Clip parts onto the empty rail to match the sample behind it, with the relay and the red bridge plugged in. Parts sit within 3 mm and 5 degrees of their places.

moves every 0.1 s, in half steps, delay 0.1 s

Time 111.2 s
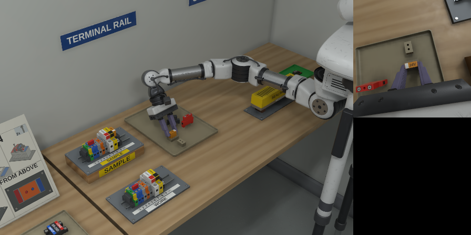C534 R495769615533586462425500433028e564717651

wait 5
R500474497
R499448488500504500500
R496438456500516500500
R489450424500534500500
R487468406500550500500
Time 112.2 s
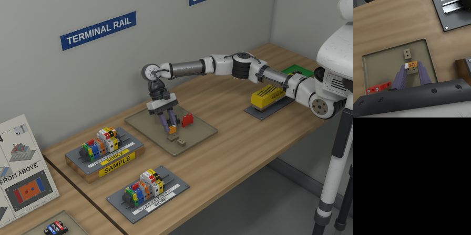C534 R494760609531586460421500439028e564713651

R485480407500562500500
R484488410498568501500
R483490411498570501500e521480519
R482492414498570501500
R482492414498568501500
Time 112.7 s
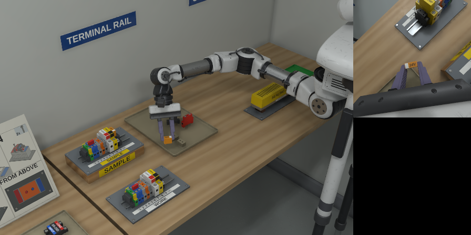C534 R491755586506587450401500489028e568710655

R484494416498568501500
R484492416500568500500
R484492416500570500500
R484492416498568501500
R485494415498566501500
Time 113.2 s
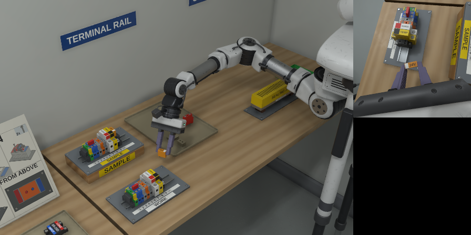C534 R487754567480587454409500541028e567698652

R485498415500560500500e466446433
R486508426500540500500e464480440
R489518444500518500500
R492516471
hold
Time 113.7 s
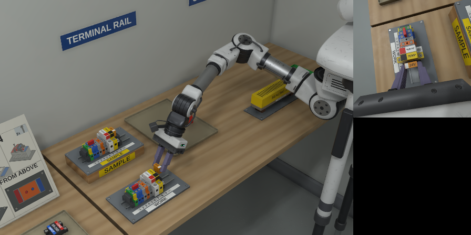C534 R484755548463586466433500574028e560688637

hold
hold
R499506498500502500500
R498510497
R498512497
R497512500
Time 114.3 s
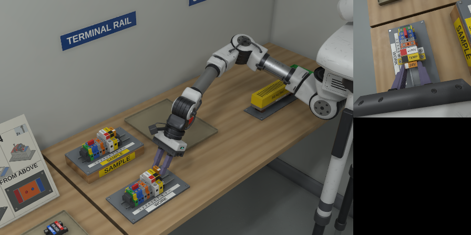C534 R483756546462586466433500575028e559688636

R500512500
R500518500
R500526500
R500534500
R498538501
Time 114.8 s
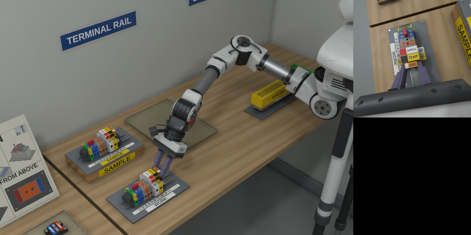C534 R483758546461586466433500574028e559689636

hold
R500522500
R500512500
R500504500
R500500500
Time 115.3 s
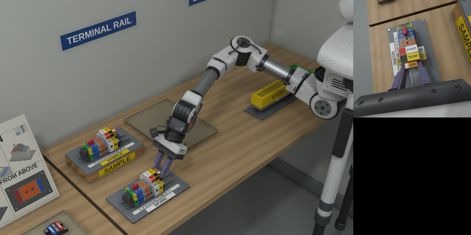C534 R483759546461585465433500574028e558690636

R500498500
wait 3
R500498500500500500514
R500500500
hold
hold
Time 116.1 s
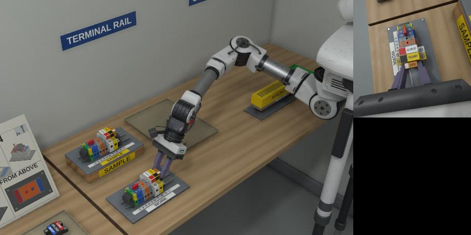C534 R483759546463586466433500574028e558690636

hold
hold
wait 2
R511478522
R523458545500498500503e534490547
R525454576497488502500e551506574
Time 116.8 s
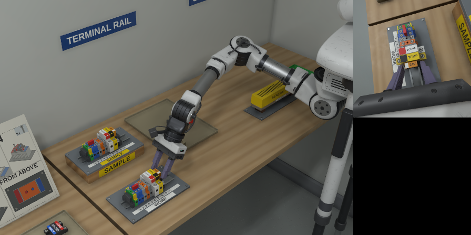C534 R483758547463586466433500574042e559689637

R521472594495476504500e558532587
R513488607494468505500
R513496607494462505500
R510502606494460505500
R510504606492460503500
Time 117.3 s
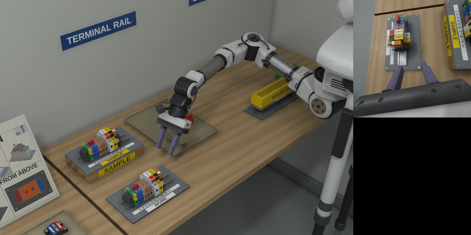C534 R488751570467584456419500559045e573697657

R508504607492460503500
R510504606491460504500
R510504606491460504500
R510504606492460503500
R510502606491460501500
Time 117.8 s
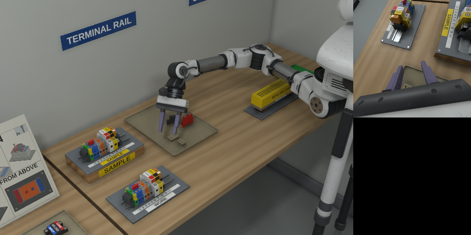C534 R491752597482579441404500529045e583714668

R513502607491460501500
R513502607491460501500
R511502608493462500500
R510504609494466499500
R510508606496470498500
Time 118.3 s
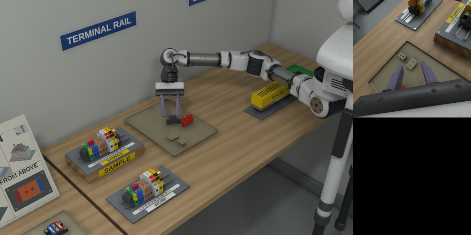C534 R494752625503573432400499495045e581720666

R508514586497482500500
R504520561500492500500
R502518530
R500508510
hold
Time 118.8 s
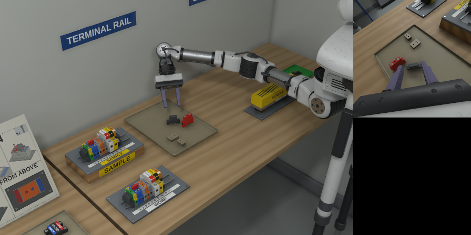C534 R496756644513571431402499481045e575720661

hold
hold
hold
R501522494
R502544489
R502554486
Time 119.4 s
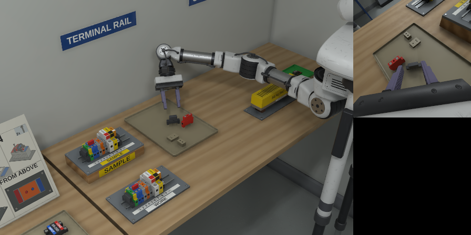C534 R496759643513572432402500481045e575720662

R501546487
R501532492500502500500
R501520494
R502508499
hold
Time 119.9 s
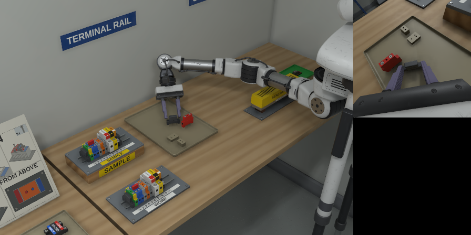C534 R496767641512572431402500482045e576726662

hold
R500500500500500500460
R500500500500500500460
R500500500500500500460
R500500500500500500462
hold
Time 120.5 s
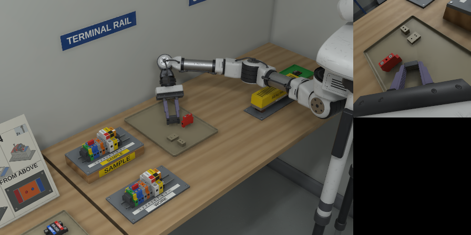C534 R496768641512572431402500482032e577726662

hold
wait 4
R499470496
R499440486
R497428455500510500500
R494442423500520500500
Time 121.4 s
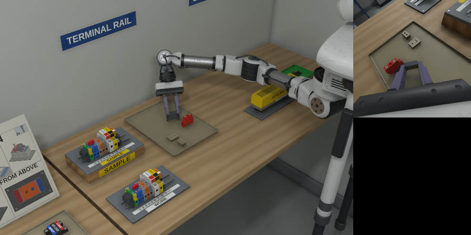C534 R496760639512572432402500482031e577724663

R492464400500530500500e537492528
R489482392498536501500e539496526
R489496389497540500500e535506521
R490504391497540500500
R490506391498540501500
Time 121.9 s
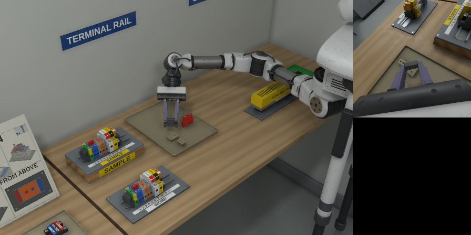C534 R494754613493572431401500511031e585722669

R490508391500540500500
R489508392500540500500
R489510392498542501500
R490510394498542501500
R490508394500540500500
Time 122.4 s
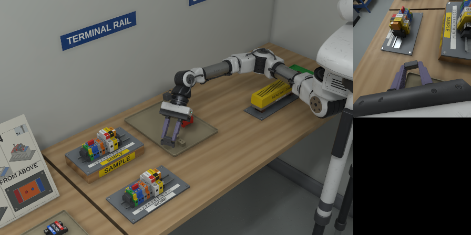C534 R491756586469572437410500544031e586718670

R488508395500540500500
R488510395500540500500
R491512395498536501500
R488514398498528501500
R485522417500518500500
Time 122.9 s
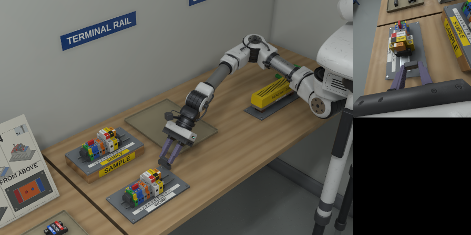C534 R489758562452572449427500569031e575699659

R482526441
R489518471500504500500
hold
R498500501
hold
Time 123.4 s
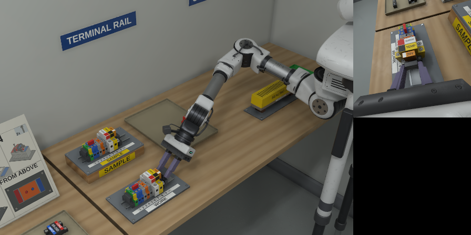C534 R486762549448571453433500574031e565698649

hold
hold
R499508498
R495514496
R495520496
R498520497
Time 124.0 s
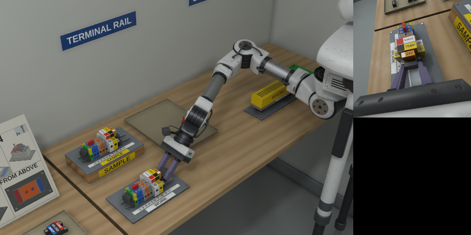C534 R485764549448571453433500575031e564700649

R499526498
R500532500
R500538500
hold
R500526500
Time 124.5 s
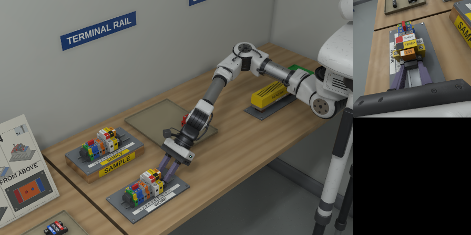C534 R485766549446569452433500574031e564703649

R500514500
R500504500
R500494500
R500492500
hold
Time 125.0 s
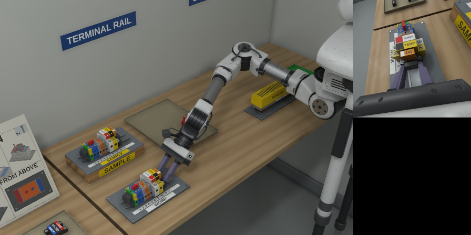C534 R485766549447571453433500574031e564702649

hold
R500496500500500500513
R500500500
hold
hold
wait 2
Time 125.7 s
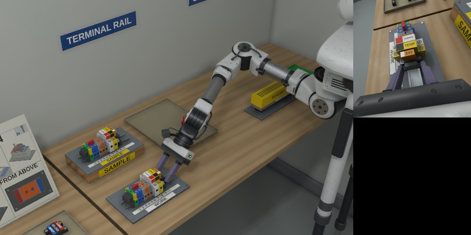C534 R485765549448571453433500574044e564702649

hold
hold
R510480507e511476505
R520456518498500501540
R525430524495500506540
R526420526490500510540
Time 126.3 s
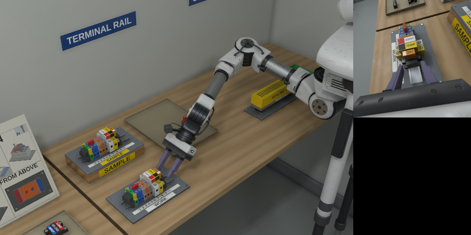C534 R488760551447571453433500574044e566698650

R524416522489500513540
R520420518489500513540
R517434513493500507530
R513452511495500504500e525474511
R506474505
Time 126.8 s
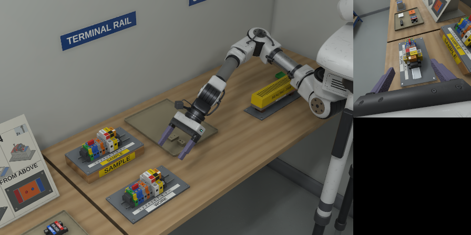C534 R493742555442562448433500575092e577692659

R501490502
hold
hold
hold
hold
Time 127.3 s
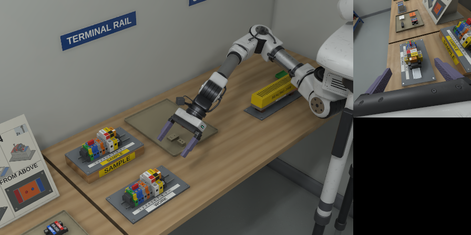C534 R494739556441561447433500574109e579689660

hold
hold
hold
hold
hold
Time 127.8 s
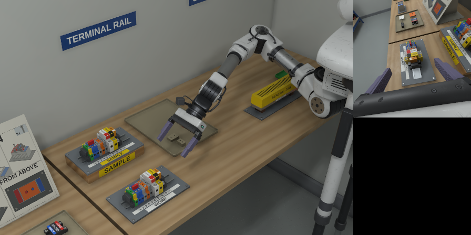C534 R494739556441561447433500575109e579689660

done
